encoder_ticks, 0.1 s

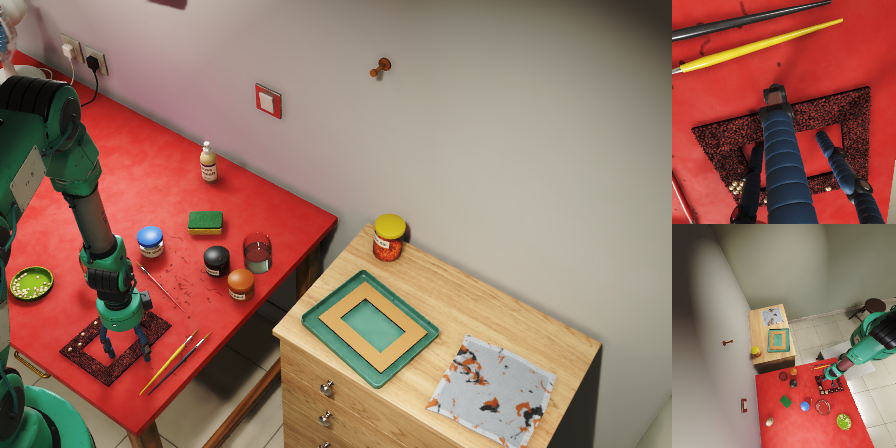R joints -17 26 51 100 0 3 85, 477 134 14, 0 0 -100, -93 -37 0, 85. Torso joints 268. Camera -252 -751 1660, 61 28 -74, 46 -89 3
1858,2348,2632,3185,2049,2077,3013,85,268

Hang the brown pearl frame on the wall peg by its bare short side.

1857,2351,2634,3182,2049,2071,3013,85,268
